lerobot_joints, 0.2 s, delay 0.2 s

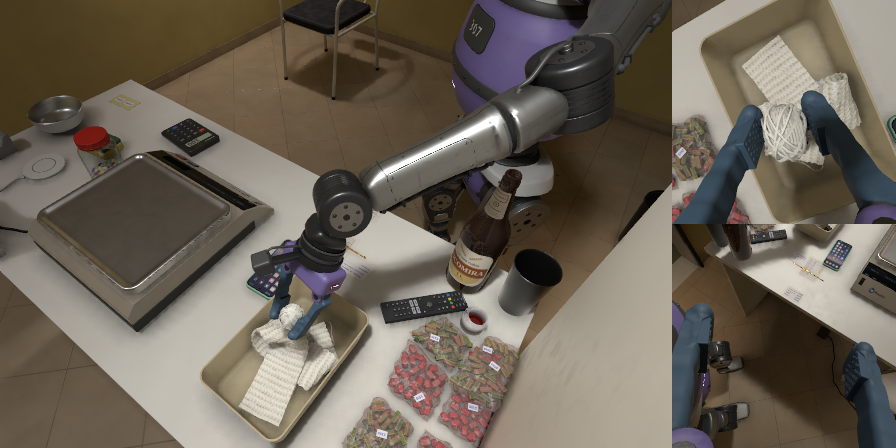R joints 74 46 -43 131 -79 76 20, 355 -74 1249, 15 73 -66, 92 -35 -18, 100. L joints 84 46 -113 42 -89 44 36, 667 594 924, 39 26 -88, 55 -84 0, 28. Torso joints 316. Camera 662 895 1483, -13 -64 -75, -99 17 3
{"right_j1.pos": 74.4, "right_j2.pos": 45.7, "right_j3.pos": -42.6, "right_j4.pos": 130.9, "right_j5.pos": -79.0, "right_j6.pos": 75.8, "right_j7.pos": 19.7, "right_grip.pos": 100, "left_j1.pos": 83.6, "left_j2.pos": 46.3, "left_j3.pos": -112.8, "left_j4.pos": 42.0, "left_j5.pos": -89.1, "left_j6.pos": 44.5, "left_j7.pos": 36.1, "left_grip.pos": 28, "t1.pos": 316.5}

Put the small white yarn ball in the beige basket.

{"right_j1.pos": 74.4, "right_j2.pos": 45.7, "right_j3.pos": -42.6, "right_j4.pos": 130.9, "right_j5.pos": -79.0, "right_j6.pos": 75.8, "right_j7.pos": 19.7, "right_grip.pos": 100, "left_j1.pos": 74.4, "left_j2.pos": 42.3, "left_j3.pos": -113.6, "left_j4.pos": 40.4, "left_j5.pos": -90.7, "left_j6.pos": 38.2, "left_j7.pos": 43.0, "left_grip.pos": 27, "t1.pos": 316.4}
